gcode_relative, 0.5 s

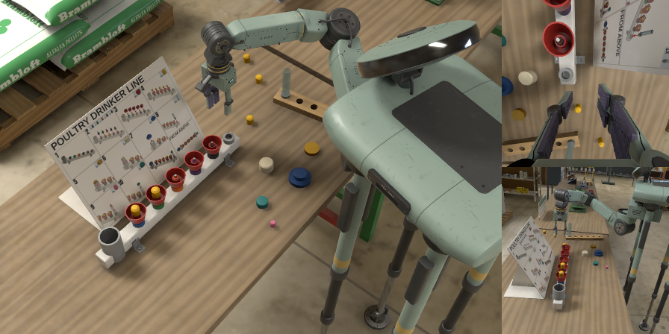R 620 185 151, 0 1 -100, 96 27 0, 43. Base. Camera -473 857 1528, 50 -35 -79, -58 -81 0

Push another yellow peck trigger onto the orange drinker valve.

G91 G1 X69.5 Y-94.9 Z-16.2
